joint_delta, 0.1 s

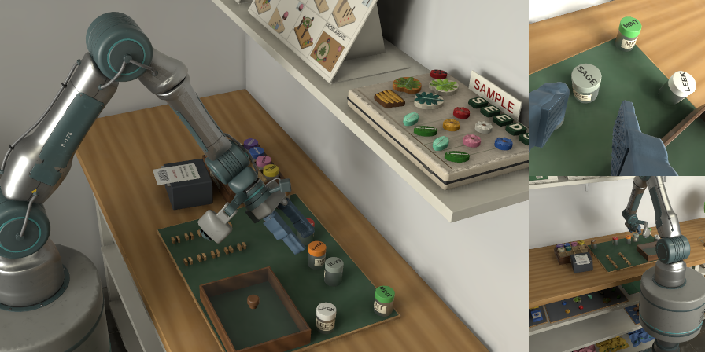R joints 37 32 120 -97 33 -41, 407 -456 123, 4 -71 -71, -100 -4 -1, 45. Torso joints 180. Base. Camera -811 -1006 1201, 74 39 -56, 47 -88 1

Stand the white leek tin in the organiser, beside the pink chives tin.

R568498503437474515500 B500500500
